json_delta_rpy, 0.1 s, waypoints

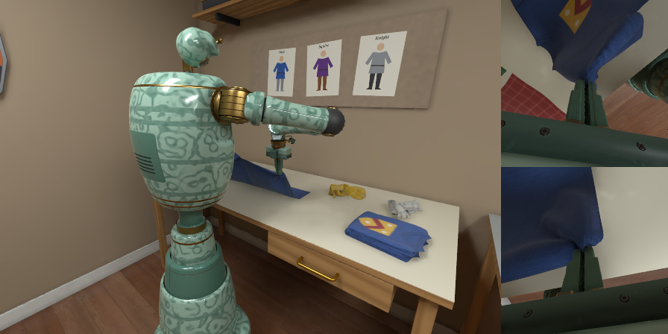R 369 -192 977, 8 0 -100, -1 -100 0, 3. L 355 166 1050, 7 -1 -100, -86 -51 -6, 3. Base. Camera -519 -789 1320, 72 63 -29, 65 -76 -1

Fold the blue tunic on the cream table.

{"right": {"position": {"x": 0.4, "y": 0.0, "z": 6.6}, "rotation": {"roll": -0.2, "pitch": 0.6, "yaw": -0.1}, "grip": 0.01}, "left": {"position": {"x": 2.6, "y": -0.6, "z": 8.6}, "rotation": {"roll": 0.1, "pitch": 0.0, "yaw": 0.0}, "grip": 0.01}, "base": {"forward": -0.2, "left": 0.2, "turn_left": 0.0}}
